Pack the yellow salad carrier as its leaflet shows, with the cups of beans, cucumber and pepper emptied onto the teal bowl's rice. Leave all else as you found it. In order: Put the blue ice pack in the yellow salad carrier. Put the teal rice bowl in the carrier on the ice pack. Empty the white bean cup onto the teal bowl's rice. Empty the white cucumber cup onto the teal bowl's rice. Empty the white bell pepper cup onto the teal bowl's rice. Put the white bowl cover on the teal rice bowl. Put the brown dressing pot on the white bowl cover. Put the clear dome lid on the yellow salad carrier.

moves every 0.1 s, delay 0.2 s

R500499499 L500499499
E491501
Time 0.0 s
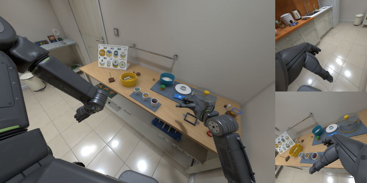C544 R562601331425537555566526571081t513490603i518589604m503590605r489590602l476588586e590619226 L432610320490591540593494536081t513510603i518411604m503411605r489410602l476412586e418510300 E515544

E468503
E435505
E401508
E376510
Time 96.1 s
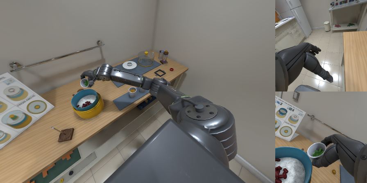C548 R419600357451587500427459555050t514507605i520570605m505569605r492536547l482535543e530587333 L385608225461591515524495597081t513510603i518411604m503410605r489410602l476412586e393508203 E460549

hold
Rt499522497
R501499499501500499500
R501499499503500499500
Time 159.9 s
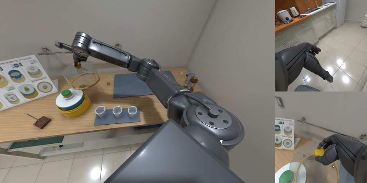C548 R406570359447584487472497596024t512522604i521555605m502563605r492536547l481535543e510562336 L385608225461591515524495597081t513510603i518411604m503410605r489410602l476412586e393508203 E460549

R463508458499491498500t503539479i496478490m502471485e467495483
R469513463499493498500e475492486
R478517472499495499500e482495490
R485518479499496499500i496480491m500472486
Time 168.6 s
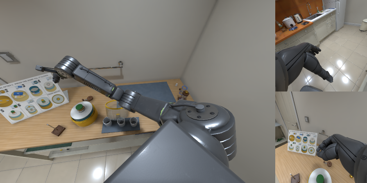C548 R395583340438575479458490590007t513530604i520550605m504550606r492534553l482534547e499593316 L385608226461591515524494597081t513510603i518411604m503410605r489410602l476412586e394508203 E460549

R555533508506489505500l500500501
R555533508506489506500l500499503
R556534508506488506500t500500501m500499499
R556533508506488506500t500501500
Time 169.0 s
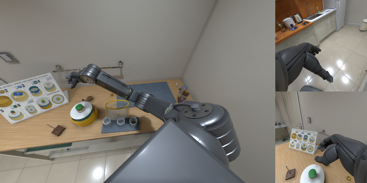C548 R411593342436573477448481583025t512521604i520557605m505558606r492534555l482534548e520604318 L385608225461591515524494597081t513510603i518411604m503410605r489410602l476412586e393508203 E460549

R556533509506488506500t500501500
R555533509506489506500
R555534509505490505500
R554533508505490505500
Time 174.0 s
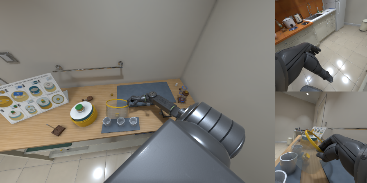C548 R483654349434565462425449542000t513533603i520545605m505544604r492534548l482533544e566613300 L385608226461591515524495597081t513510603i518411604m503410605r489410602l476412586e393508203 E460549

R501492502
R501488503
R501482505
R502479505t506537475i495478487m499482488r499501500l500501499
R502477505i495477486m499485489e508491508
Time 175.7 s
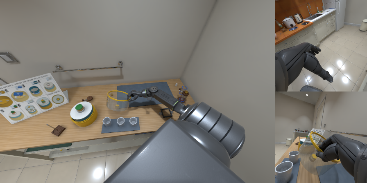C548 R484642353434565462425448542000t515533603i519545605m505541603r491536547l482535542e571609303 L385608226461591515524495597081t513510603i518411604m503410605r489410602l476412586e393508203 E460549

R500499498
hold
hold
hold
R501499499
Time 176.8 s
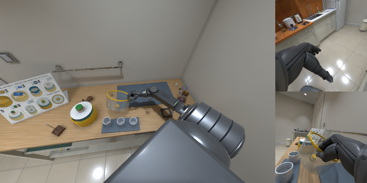C548 R484641353433564461426451546000t513533603i520544605m505543604r491536547l482535542e572608303 L385608226461591515524495597081t513510603i518411604m503410605r489410602l476412586e393508203 E460549

R502490504489507497500t503536476i494478486m498484489
R503489504487508497500
R503489505487509497500
R503489505487509497500
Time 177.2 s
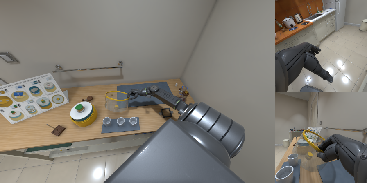C548 R484638354433562459428461558000t510533603i520543604m506544605r491536547l482535542e576605304 L385608226461591515524495597081t513510603i518411604m503410605r489410602l476412586e393508203 E460549

R503489506487509496500
R503490506486509496500
R502490507486509496500t506536477m498482488
R502491507486509497500
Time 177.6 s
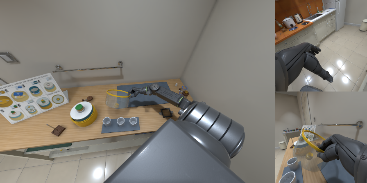C548 R485635356432559457433473569000t510534603i519543604m506544605r491536547l482535542e580600307 L385608226461591515524495597081t513510603i518411604m503410605r489410602l476412586e393508203 E460549

R502491507487509496500
R502491507487509496500e507479515
R502491507487509496500
R502492508486509496500
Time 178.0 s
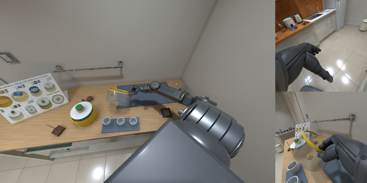C548 R486632359430555455441490580000t510534603i519543604m505544604r491536547l482535542e582594311 L385608226461591515524495597081t513510603i518411604m503410605r489410602l476412586e393508203 E460549

R502492508486509496500
R502493508486509496500
R502494509487509496500
R502495509487509496500
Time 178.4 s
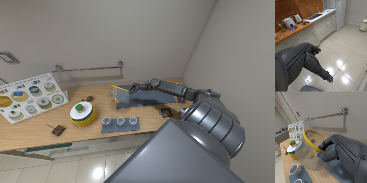C548 R486630362427550453450507586000t511533603i519543604m505544604r491536547l482535542e584586315 L385608226461591515524495597081t513510603i518411604m503410605r489410602l476412586e393508203 E460549

R501495510487509496500t507536477i494477486
R501496510487509496500
R501497511486509496500t506536476m499484490
R502498511486509496500
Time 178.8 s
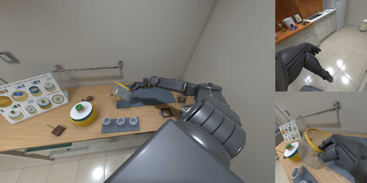C548 R486628366425547454460524589000t512533603i519543604m505543603r491536547l482535542e583581319 L385608226461591515524495597081t513510603i518411604m503410605r489410602l476412586e393508203 E460549

R502499511487509496500
R501499511487509496500m499486491
R501499511487509496500
R501499511486509496500
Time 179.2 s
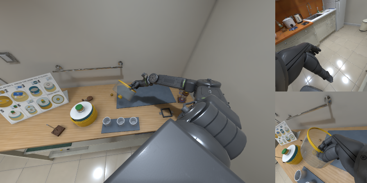C548 R487628370422543454472541587000t512532603i519543604m505542603r491536547l482535542e582579322 L385608226461591515524495597081t513510603i518411604m503410605r489410602l476412586e393508203 E460549

R501499511487509496500
R502500512487509496500
R502501512487509496500
R502502512486509496500
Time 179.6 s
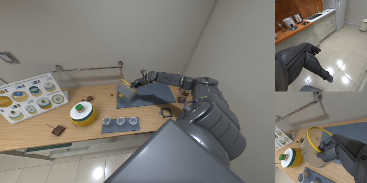C548 R487628375419539456483556581000t512532603i519543604m505542603r491536547l482535542e579578324 L385608226461591515524495597081t513510603i518411604m503410605r489410602l476412586e393508203 E460549

R501502513487509496500
R501502512487509496500t506537475i494478485m499487492
R501503512488508496500 L500500498
R502503510489507496500
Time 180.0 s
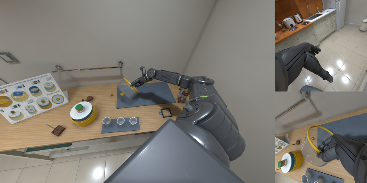C548 R487629380416536459495570572000t512532603i519542604m505542603r491536547l482535542e575579326 L385608226461591515524495597081t513510603i518411604m503410605r489410602l476412586e393508203 E460549

R501502509491506497500
R501501507493505497500
R501501505495504498500
R501501503496503499500
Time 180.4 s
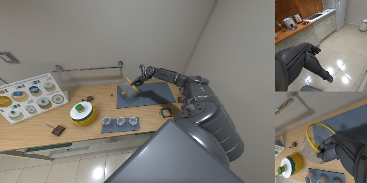C548 R488630384414535462504579562000t511532603i519542604m505542603r491536547l482535542e571580328 L385608225461591515524495597081t513510603i518411604m503410605r489410602l476412586e393508203 E460549

hold
R501499500499501500500
hold
hold
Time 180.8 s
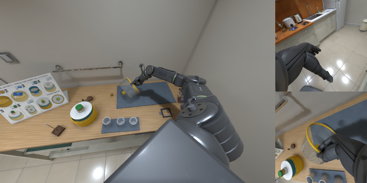C548 R488631386414534463507581558000t511532603i519542604m505542603r491536547l482535542e570580329 L385608225461591515524495597081t513510603i518411604m503410605r489410602l476412586e393508203 E460549

hold
hold
R499499498
R497499496
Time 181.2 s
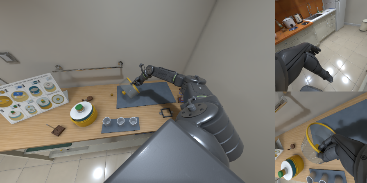C548 R488631386414534463508582557000t511532603i519542604m505542603r491536547l482535542e570580329 L385608225461591515524495597081t513510603i518411604m503410605r489410602l476412586e393508203 E460549

R494500493
R492501490
R489501488500499500500
R487501486t507538475m499487493
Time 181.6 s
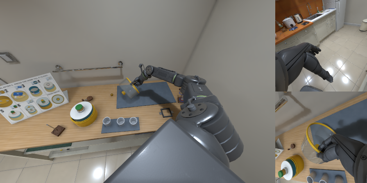C548 R487631385414534463508582557000t511532603i519541604m505542603r491536547l482535542e570581328 L385608225461591515524495597081t513510603i518411604m503410605r489410602l476412586e393508203 E460549

R487502485
R487502485
R487502485500499500500
R486502485
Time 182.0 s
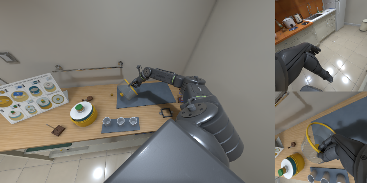C548 R483632380414534462507582557000t511532603i519542604m505542603r491536547l482535542e569581328 L385608225461591515524495597081t513510603i518411604m503410605r489410602l476412586e393508203 E460549

R487502485
R489502487500499501500
R492503490
R496505494e497501501
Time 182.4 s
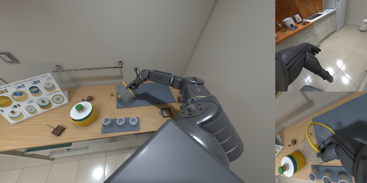C548 R478633375414534461507582557000t511532603i519542604m505542604r491536547l482535542e569582328 L385608225461591515524495597081t513510603i518411604m503410605r489410602l476412586e393508203 E460549

R502506498499500502500
R507506503498500503500
R512505506497500504500
R514505508497500505500
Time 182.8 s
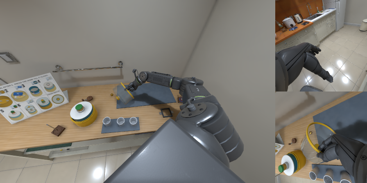C548 R477635374414533461505582557000t511532603i519542604m505542604r491536547l482535542e568583328 L385608225461591515524495597081t513510603i518411604m503410605r489410602l476412586e393508203 E460549

R515505509497500505500
R516505509497500506500
R516505509497500505500
R515506509497500505500
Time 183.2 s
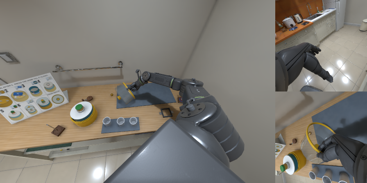C548 R482637378412525459500585553000t511532604i519541603m505542604r491536547l482535542e568585327 L385608225461591515524495597081t513510603i518411604m503410605r489410602l476412586e393508203 E460549

R514506509497500505500
R513507508497500505500
R511506506498500504500t508539474m499488493
R508505504498500503500
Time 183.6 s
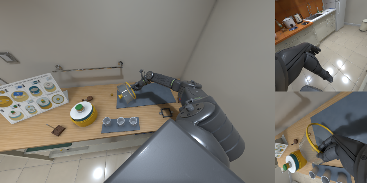C548 R487639381411519458495587550000t511532604i519541603m505542604r491536547l482535542e566588326 L385608226461591515524495597081t513510603i518411604m503410605r489410602l476412586e393508203 E460549

R505504502
hold
R501501500
hold
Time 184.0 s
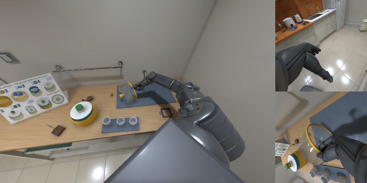C548 R490640383410514458491588547000t512532604i519541603m505542604r491536547l482535542e565589326 L385608226461591515524495597081t513510603i518411604m503410605r489410602l476412586e393508203 E460549

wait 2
R499501499
R500501499
R501502500
R501502500
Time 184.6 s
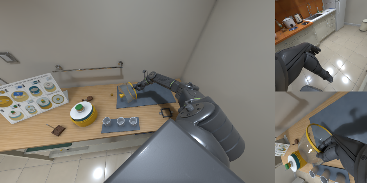C548 R490640383410514458491588547000t512532604i519541603m505542604r491536547l482535542e564589326 L385608226461591515524495597081t513510603i518411604m503410605r489410602l476412586e393508203 E460549

R501502500
R500502500
R500502499
Rt505532483i496484491m499491495
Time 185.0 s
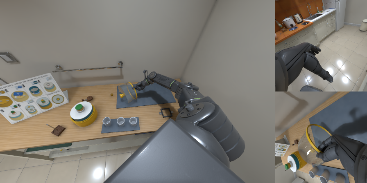C548 R491641384410514458491588547000t512532604i519541603m505542604r491536547l482535542e564589327 L385608226461591515524495597081t513510603i518411604m503410605r489410602l476412586e393508203 E460549

Rt501512496i499494497m500497498
Rt500499500i500501500m500501500
hold
Rt500500499i500502500m500502500
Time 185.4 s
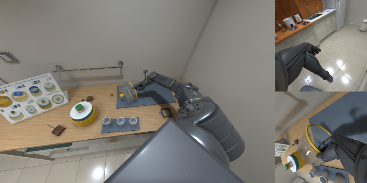C548 R491641384410514458491588547000t512529604i520542604m506542604r491536547l482535542e564590326 L385608226461591515524495597081t513510603i518411604m503410605r489410602l476412586e393508203 E460549

Rt500500499i500503500m500503500
Rt500497499i500507500m500507500r500499501l500500501
Rt500491500i500513501m500513501l501498502
Rt500488500i501514501m500514501r500498505l500499503
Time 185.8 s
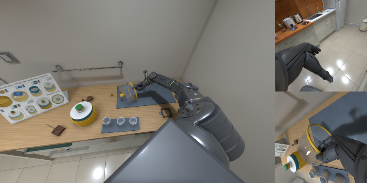C548 R491641384410514458492588548007t512526604i519545603m505546604r491536547l482535542e564590326 L385608226461591515524495597081t513510603i518411604m503410605r489410602l476412586e393508203 E460549

Rt500493500i500510501m500510501r500499504l500499505
Rt500498501i500505501l500499505
Ri500502501r500500502l500500503
hold
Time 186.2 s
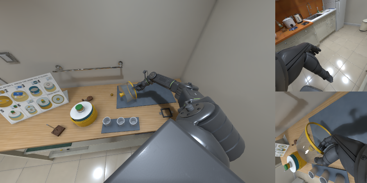C548 R491642384411515458492588548030t512517604i520559605m506560605r492534551l482533548e564590326 L385608225461591515524495597081t513510603i518411604m503410605r489410602l476412586e393508203 E460549

Rt500501500r500500502l501500501
hold
Rr500500502
Rr500500502l500500501
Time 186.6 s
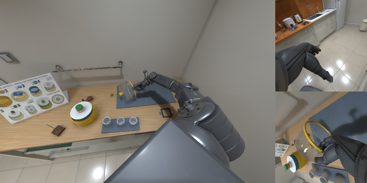C548 R491642384411515458492588548029t512518605i520560605m506560605r492534553l482533549e564590326 L385608225461591515524495597081t513510603i518411604m503410605r489410602l476412586e393508203 E460549

hold
hold
hold
hold
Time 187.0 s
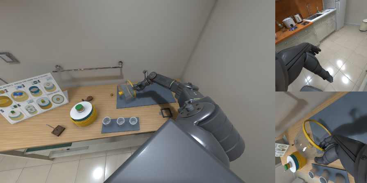C548 R491642384411515458492588548029t512518605i520560605m506560605r492534555l482533550e564590326 L385608225461591515524495597081t513510603i518411604m503410605r489410602l476412586e393508203 E460549

hold
hold
hold
hold
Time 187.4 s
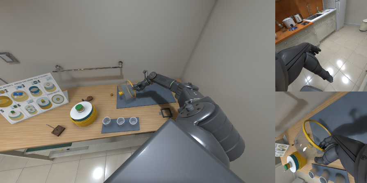C548 R491642384411515458492588548029t512518605i520560605m506560605r492534555l482533550e564590326 L385608225461591515524495597081t513510603i518411604m503410605r489410602l476412586e393508203 E460549

hold
hold
hold
hold
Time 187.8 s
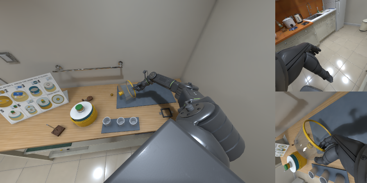C548 R491642384411515458492588548029t512518605i520560605m506560605r492534555l482533550e564590326 L385608225461591515524495597081t513510603i518411604m503410605r489410602l476412586e393508203 E460549

R500500499
R499501500
R499502502
R499503503
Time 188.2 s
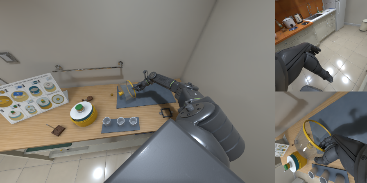C548 R491642384410515458492588548029t512518605i520560605m506560605r492534555l482533550e564590326 L385608225461591515524495597081t513510603i518411604m503410605r489410602l476412586e393508203 E460549

R499503503
R499503502
hold
R500500499
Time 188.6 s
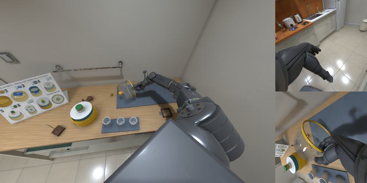C548 R490643385410514458492588547029t512518605i520560605m506560605r492534555l482533550e561591327 L385608225461591515524495597081t513510603i518411604m503410605r489410602l476412586e393508203 E460549

hold
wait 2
R503499500
R506499502
R511497505
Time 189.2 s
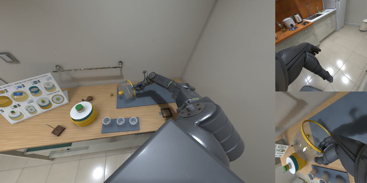C548 R490643385411515458492588548029t512518605i520560605m506560605r492534555l482533550e561591327 L385608225461591515524495597081t513510603i518411604m503410605r489410602l476412586e393508203 E460549

R515494508t500498500i500503500m500503501
R517484509501500499500t500492500i500508500m500508501
R518474509501500498500t500489500i500511500m500511500
R515462508502500497500
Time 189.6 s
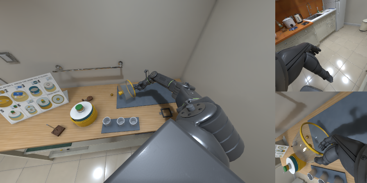C548 R495642388411515458492588548035t512516605i520563606m506563606r492534555l482533550e561589328 L385608225461591515524495597081t513510603i518411604m503410605r489410602l476412586e393508203 E460549

R512458506502500496500
R508463503502500497500
R504473501
R502485499501500499500
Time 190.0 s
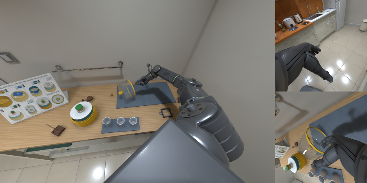C548 R500628391411520459496587550052t512507605i520572605m506572605r492534555l482533550e568582329 L385608225461591515524495597081t513510603i518411604m503410605r489410602l476412586e393508203 E460549

hold
hold
hold
hold
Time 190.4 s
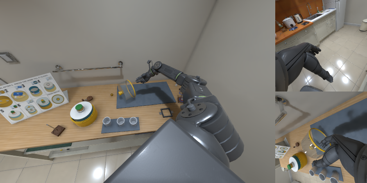C548 R500625391411521459497586550052t512507605i520572605m506572605r492534555l482533550e570580329 L385608225461591515524495597081t513510603i518411604m503410605r489410602l476412586e393508203 E460549

R500504499e498503502 L500505498e500506501
R500512499e498511502 L500513498e500514501
R500521499e498520501 L500522499e499522501
R500525499e498526501 L500526499e499526502
R500525498e499526500 L500525499e500526501
